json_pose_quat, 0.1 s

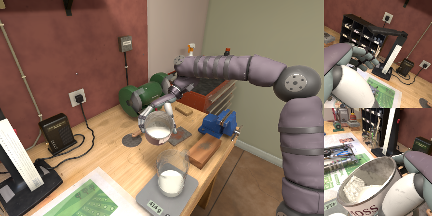R 462 -466 220, -1 56 -83, 98 18 11, 108, tips 14 -21 139, 21 102 140, 4 103 141, -12 102 136, -28 98 121. L 474 22 463, 9 -83 -55, -99 -10 -2, 114, tips 15 24 137, 21 -109 141, 4 -109 141, -13 -110 136, -28 -111 118. Camera 415 54 663, 6 -84 -55, -99 -10 3
{"right": {"position": [0.462, -0.466, 0.220], "rotation": [0.185, -0.598, -0.747, -0.223], "gripper": 0.108, "thumb": [0.014, -0.021, 0.139], "index": [0.021, 0.102, 0.140], "middle": [0.004, 0.103, 0.141], "ring": [-0.012, 0.102, 0.136], "little": [-0.028, 0.098, 0.121]}, "left": {"position": [0.474, 0.022, 0.463], "rotation": [0.314, 0.649, -0.592, 0.359], "gripper": 0.114, "thumb": [0.015, 0.024, 0.137], "index": [0.021, -0.109, 0.141], "middle": [0.004, -0.109, 0.141], "ring": [-0.013, -0.110, 0.136], "little": [-0.028, -0.111, 0.118]}}

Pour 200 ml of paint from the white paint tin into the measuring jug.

{"right": {"position": [0.506, -0.475, 0.220], "rotation": [0.236, -0.588, -0.724, -0.274], "gripper": 0.093, "thumb": [0.014, 0.010, 0.145], "index": [0.021, 0.079, 0.140], "middle": [0.004, 0.089, 0.141], "ring": [-0.012, 0.096, 0.136], "little": [-0.028, 0.096, 0.122]}}
